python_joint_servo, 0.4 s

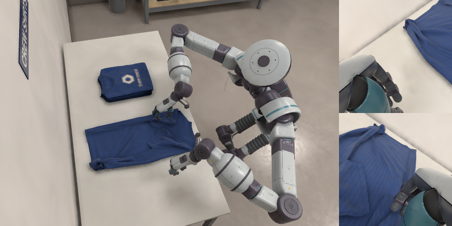R joints 130 50 -96 131 -126 84 -93, 654 -115 68, -1 0 -100, 100 -6 -1, 32, tips 21 32 153, 30 84 155, 6 84 154. L joints 119 68 -74 125 66 -81 56, 678 273 128, -7 0 -100, -100 1 7, 11, tips 21 -42 153, 30 -74 154, 6 -74 154. Torso joints 291. Base. Camera 980 808 1509, -21 -53 -82, -96 29 6
right.servo_j([2.267, 0.877, -1.672, 2.283, -2.205, 1.460, -1.620])
right.gripper.move(0.032)
right.move_thumb(0.021, 0.032, 0.153)
right.move_index(0.030, 0.084, 0.155)
right.move_middle(0.006, 0.084, 0.154)
left.servo_j([2.070, 1.179, -1.285, 2.176, 1.153, -1.414, 0.983])
left.gripper.move(0.011)
left.move_thumb(0.021, -0.042, 0.153)
left.move_index(0.030, -0.074, 0.154)
left.move_middle(0.006, -0.074, 0.154)
torso.move(0.291)
base.move(0.000, 0.000, 0.000)

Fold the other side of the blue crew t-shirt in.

right.servo_j([2.233, 0.868, -1.688, 2.277, -2.251, 1.448, -1.603])
right.move_thumb(0.021, 0.031, 0.153)
left.gripper.move(0.012)
left.move_index(0.030, -0.075, 0.155)
left.move_middle(0.006, -0.075, 0.155)
